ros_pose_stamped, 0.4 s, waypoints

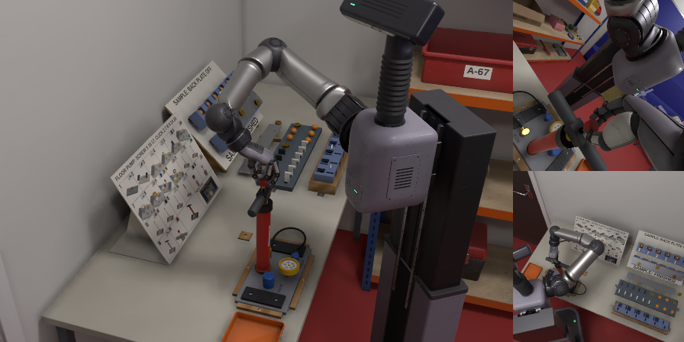R 299 -145 308, -4 3 -100, -90 43 5, 15, tips 13 25 104, 20 53 105, 5 53 105, -8 35 47. Base. Camera 675 1062 1126, -24 -81 -53, -96 28 0
pose: {position: {x: 0.2986, y: -0.1449, z: 0.3080}, orientation: {x: 0.535, y: -0.844, z: -0.022, w: 0.010}}
gripper: {position: 0.0148}
thumb: {thumb_x: 0.0131, thumb_y: 0.0253, thumb_z: 0.1044}
index: {index_x: 0.0199, index_y: 0.0528, index_z: 0.1054}
middle: {middle_x: 0.0050, middle_y: 0.0526, middle_z: 0.1051}
ring: {ring_x: -0.0081, ring_y: 0.0355, ring_z: 0.0474}
base: {forward: 0.0000, left: 0.0000, turn_left: 0.000}

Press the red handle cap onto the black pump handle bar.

pose: {position: {x: 0.2988, y: -0.1443, z: 0.2927}, orientation: {x: 0.535, y: -0.844, z: -0.023, w: 0.011}}
gripper: {position: 0.0003}
thumb: {thumb_x: 0.0134, thumb_y: 0.0338, thumb_z: 0.1017}
index: {index_x: 0.0190, index_y: 0.0483, index_z: 0.1042}
middle: {middle_x: 0.0049, middle_y: 0.0484, middle_z: 0.1038}
ring: {ring_x: -0.0081, ring_y: 0.0355, ring_z: 0.0473}
